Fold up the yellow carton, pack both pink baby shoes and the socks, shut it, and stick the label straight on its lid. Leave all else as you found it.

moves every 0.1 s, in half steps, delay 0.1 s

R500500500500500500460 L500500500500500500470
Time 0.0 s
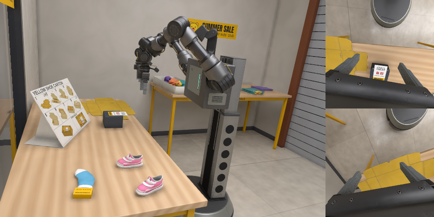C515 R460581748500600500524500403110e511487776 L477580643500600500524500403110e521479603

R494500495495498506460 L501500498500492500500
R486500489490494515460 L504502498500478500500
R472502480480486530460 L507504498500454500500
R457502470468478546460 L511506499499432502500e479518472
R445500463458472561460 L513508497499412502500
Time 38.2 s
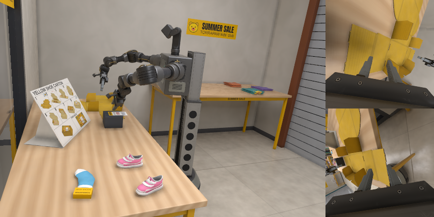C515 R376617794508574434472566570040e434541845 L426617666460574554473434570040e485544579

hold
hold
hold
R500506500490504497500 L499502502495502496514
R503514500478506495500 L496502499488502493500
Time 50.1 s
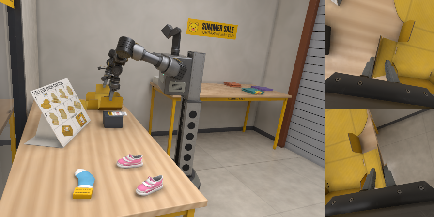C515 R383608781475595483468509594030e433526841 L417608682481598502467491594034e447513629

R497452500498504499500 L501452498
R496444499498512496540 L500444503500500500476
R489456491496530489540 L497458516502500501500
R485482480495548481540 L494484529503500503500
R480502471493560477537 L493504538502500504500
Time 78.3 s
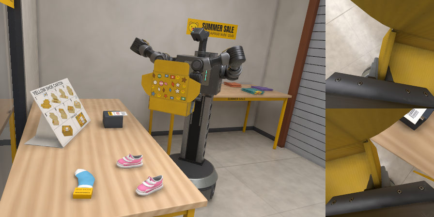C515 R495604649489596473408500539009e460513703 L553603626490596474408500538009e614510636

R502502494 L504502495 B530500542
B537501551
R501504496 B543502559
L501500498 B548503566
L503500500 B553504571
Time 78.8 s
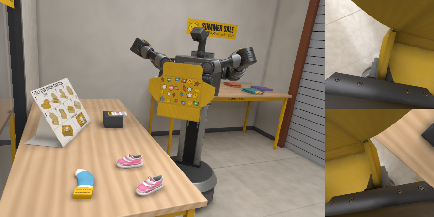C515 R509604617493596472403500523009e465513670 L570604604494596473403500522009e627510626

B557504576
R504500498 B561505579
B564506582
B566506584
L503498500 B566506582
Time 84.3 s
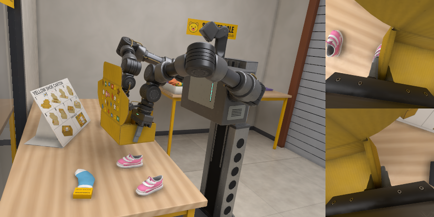C515 R446604554475596486451500587009e451513615 L478604500476596486450500587009e536510470

B513498455
B512498460
B510498465
R500500500 B508498472
B507499476
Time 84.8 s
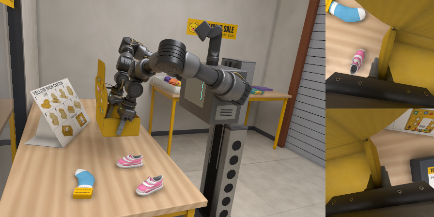C515 R436604573473596490465500594009e451513634 L459604515474596490464500593009e510510476

R501500498 L501498498 B505499481
L501498498 B504499486
R501500498 L503498497 B502499491
hold
hold
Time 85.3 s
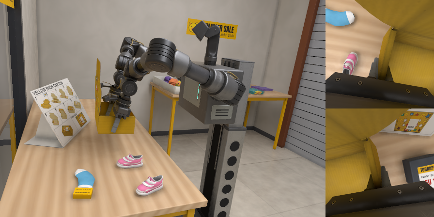C515 R433604580472596491470500595009e452513641 L454604520474596491469500595009e501510480

hold
L502498501
hold
hold
R500500500
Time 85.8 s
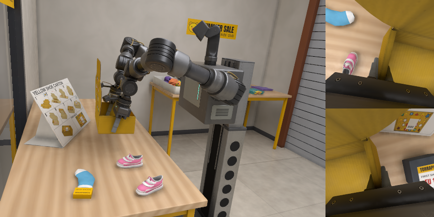C515 R434604580472596491470500595009e452513641 L454604520474596491469500595009e501510480

hold
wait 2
R497520503500500500500 L496520502 B500500500
R493544505 L492544504
R491566505 L488568506
R489574507502502501500 L484576507
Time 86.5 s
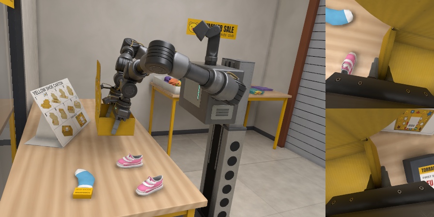C515 R433608580472596491470500596009e451516641 L453608521473596492470500595009e500513480

R492574507 L488576506
R497566503 L495568503
R500554500 L500556503
R501544498 L502544501
R501534498 L500534500e492520509
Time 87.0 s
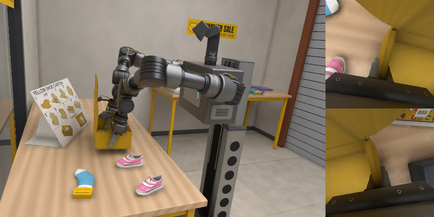C515 R431625581472596492471500596009e448528640 L451625522473596492470499595009e495527482

R502526501 L500526500
R502514501 L502514501
L502508501
hold
hold
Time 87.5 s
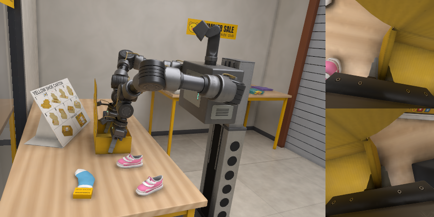C515 R432630581473596492471500596009e448532639 L451630522474596493470499595009e494530483

R494496498499500504535e501490498 L493502499497498503527
R491482495 L488492498497498503535
R493450497 L487466497
R500420500 L494436498
R506398502 L503408500
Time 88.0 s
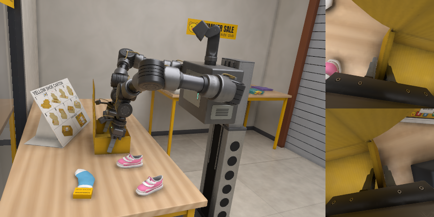C515 R430627581472596492471500596030e448529639 L449628522474596492470500595025e494528483

R509392508500500500500 L511396499500498500500
R509398533497500497500e524426550 L529404477504486498500
R509408559494500495500e526438585 L550424451509470495500
R513420580491500495500e530454612 L571448421515450491500e561462415
R513424588491498495500 L583466400517438488540e572480399
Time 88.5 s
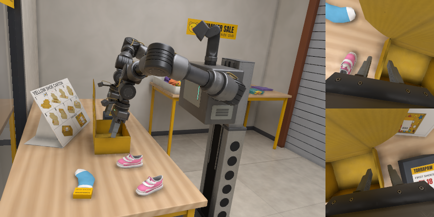C515 R432602587473596490471502596044e453512650 L454606517475597492461497592044e502513477

R515428592489498494500 L570486385521428486540e577500395
R515428592489500494500 L540500378523424485540
R514430591489500494500 L494520377523422485540
R512434590491498492500 L456534382521426486538
R509446574492498494500 L433544386519430487500
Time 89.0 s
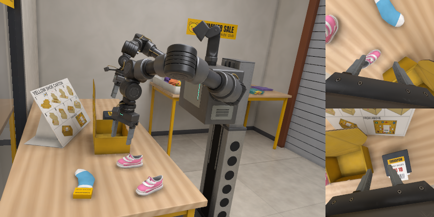C515 R436583609477595481471512595044e464506681 L466603490489599499415491552084e518514454

R506460556494500495500 L423544391517434488500
R504478529 L421544397517436488500
L424544403516440490500e444548547
L438536424513452493500
L453524444508466496500
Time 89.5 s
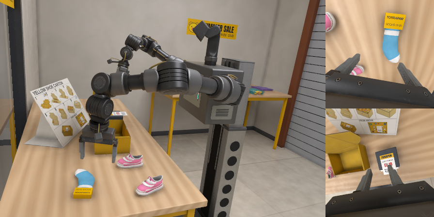C515 R438575621480595476470518594044e473507695 L449613463497599512400498496108e511528456

L473512470504482498500
hold
hold
hold
hold
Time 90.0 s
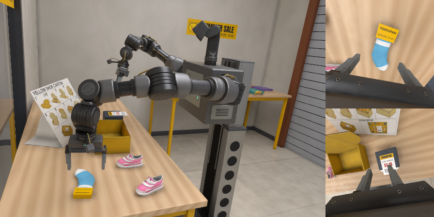C515 R438575621480595476471518594044e473506695 L443616456497599516402500480108e504534464

hold
hold
R503498503 L499498502
R503496503
hold
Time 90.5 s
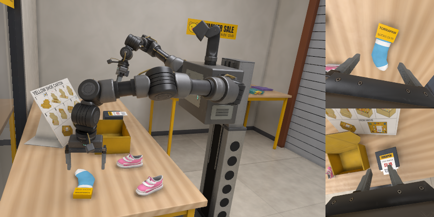C515 R438575621480595476471518594044e473506695 L442616456497599516402500481108e504533464

hold
L500504500500498500496
L497522495
L492544491
L492560491
L492562494
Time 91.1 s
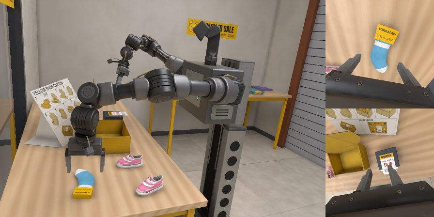C515 R438574621480595476471518594044e473506695 L442620455497599516402500480104e502537466

L497556495
L498544499
L501526498
hold
hold
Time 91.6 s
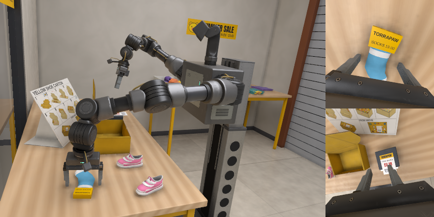C515 R438574621480595476471518594044e473506695 L441633454497599516402500480104e500547469

L500500500500500500460
L500500500500500500460
L500500500500500500460
L500500500500500500460
L500500500500500500460
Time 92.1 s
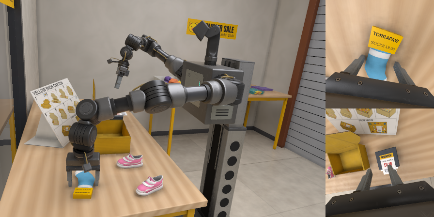C515 R438574621480595476471518594044e473506695 L441633454497599516402500480075e500547469

L500500500500500500490
L500496500500500500490
L500476500500500500490
L500452500500500500490
L500426500500500500490
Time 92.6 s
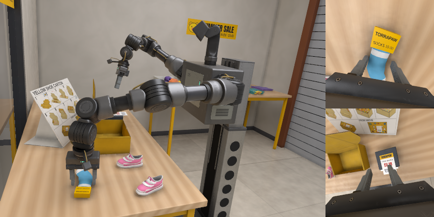C515 R438574621480595476471518594044e473506695 L441630454497599516402500480063e500546469

L500414500500500500490
L500422500
L503444500
L503470500500500500490
L500488500500500500490
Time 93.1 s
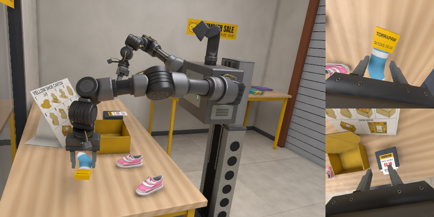C515 R438574621480595476471518594044e473506695 L441613454497599516402500480057e501534468

L500498500500500500490
L500500500500500500490
L502500501500500500490
L500500500500500500490
L500500500500500500490
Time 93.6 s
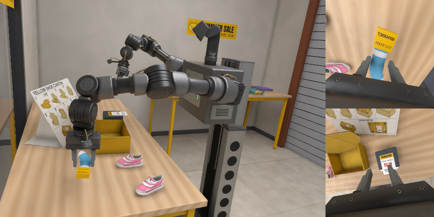C515 R438574621480595476471518594044e473506695 L441613454497599516402500480049e502533468

L500500500500500500490
L500500500500500500490
L500498500500500500490
L500498500500500500490
L503496503
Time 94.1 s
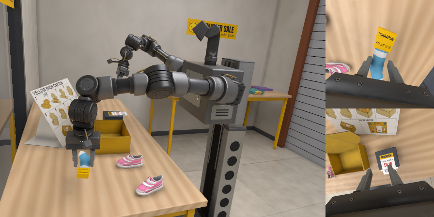C515 R438574621480595476471518594044e473506695 L441613454497599516402500480045e501533468

L515480517
L528462535
L548448562e561444434
L566448584500500500500e570440433
L578460604500498500500e569450440
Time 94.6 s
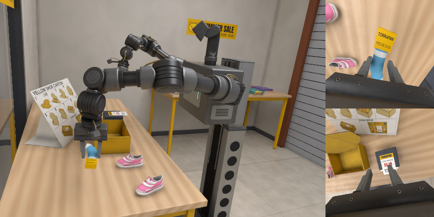C515 R438574621480595476471518594044e473506695 L447605462497599515402500479044e509526460

L585474615501496498500e555470454
L581486625501496498500e535486472
L572492630501496498500e511494493
L547498639501496498500e478498521
L521502643503496497500e451500548
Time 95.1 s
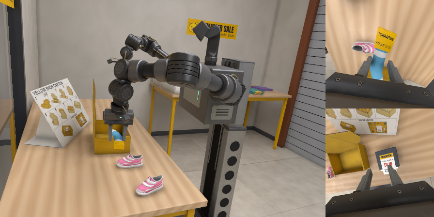C515 R438574621480595476471518594044e473507695 L466600492495599514403499476044e520518450

L488508645503496497500e431504573
R499502502 L465514644501496498500e420508595
L449516642e419512609
L443516637502496501500e426514617
L443516631e436514620
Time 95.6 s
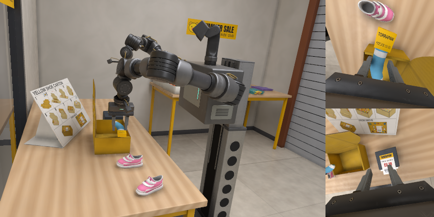C515 R438574621480595476471518594044e473506695 L459603527496599515404500473044e504519469

L446516624502496501500e446514621
L456512598
L469508570
L484504536
hold
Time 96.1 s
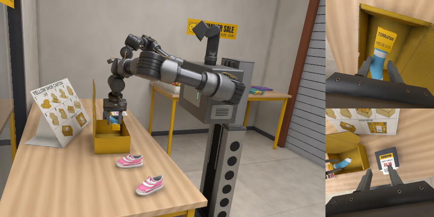C515 R438574622480595476471518594044e473506695 L448606552496599515404500471044e492523495

hold
hold
hold
L496526499
L493554497
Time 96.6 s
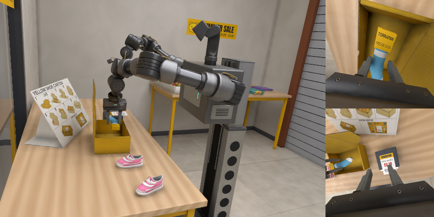C515 R438574621480595476471518594044e473506695 L448606552495599515404500471044e491523497

L491578495
L488584496
L490580497
L494568498
L498554499
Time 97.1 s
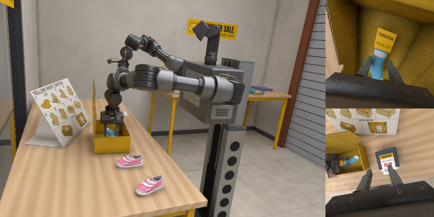C515 R438574621480595476471518594044e473506695 L446625551496599515404500471044e489535498

L498542499500500500535
L500522500
hold
L500500500
hold
